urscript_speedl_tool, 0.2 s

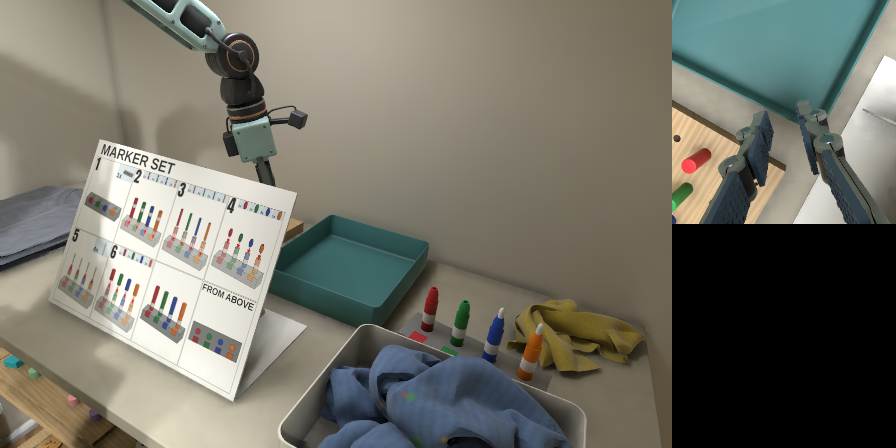R -91 342 738, 24 97 6, 20 1 -98, 26. Base. Camera 494, 3 44 90, 100 -6 0

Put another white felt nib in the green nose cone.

speedl(in_tool([-0.176, -0.154, -0.006, -0.03, 0.02, 0.14]), a=5)
rq_move(206)
set_base([0.000, 0.000, 0.00])
